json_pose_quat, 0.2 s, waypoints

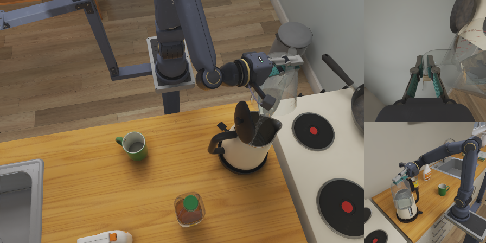R 369 271 398, -10 99 -13, 9 -12 -99, 8. Camera 712 -79 921, -42 8 -91, 19 98 0
{"arm": {"position": [0.369, 0.271, 0.398], "rotation": [0.659, -0.749, -0.065, 0.009], "gripper": 0.008}}

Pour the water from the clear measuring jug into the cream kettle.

{"arm": {"position": [0.381, 0.267, 0.404], "rotation": [0.675, -0.736, -0.041, 0.035], "gripper": 0.000}}
